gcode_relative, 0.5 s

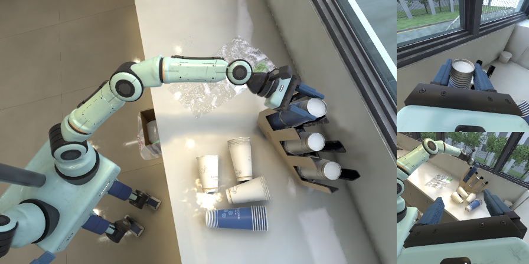R 265 -70 396, 23 96 -16, 89 -14 43, 94. L 582 606 351, 94 17 -29, 11 -97 -21, 51. Camera 545 213 1009, -27 25 -93, 84 53 -10

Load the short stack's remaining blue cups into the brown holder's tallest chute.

T2 G91 G1 X-18.4 Y9.7 Z-59.8 A0.0 B0.0 C0.1 S66.2
